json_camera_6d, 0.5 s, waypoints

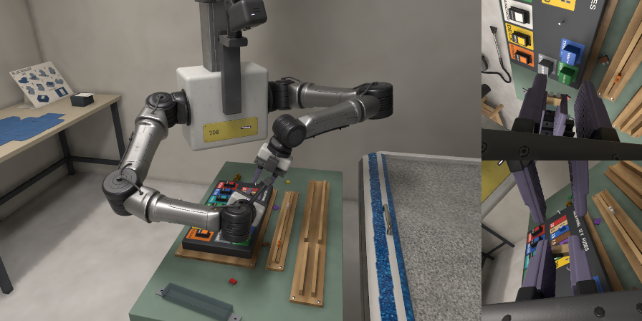R 34 105 1028, 26 -26 93, 88 46 -11, 18. L 65 61 1061, -40 83 39, 88 47 -9, 33. Base. Camera 705, -2 -90 -44
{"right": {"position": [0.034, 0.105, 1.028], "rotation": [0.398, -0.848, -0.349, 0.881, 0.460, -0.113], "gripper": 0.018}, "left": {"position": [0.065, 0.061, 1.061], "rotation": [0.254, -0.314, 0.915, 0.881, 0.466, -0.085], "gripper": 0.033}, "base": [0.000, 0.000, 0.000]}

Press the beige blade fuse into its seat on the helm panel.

{"right": {"position": [0.034, 0.079, 1.104], "rotation": [0.378, -0.901, 0.214, 0.905, 0.310, -0.291], "gripper": 0.000}, "left": {"position": [0.179, 0.037, 1.094], "rotation": [0.255, -0.315, 0.914, 0.881, 0.466, -0.085], "gripper": 0.033}, "base": [0.000, 0.000, 0.000]}
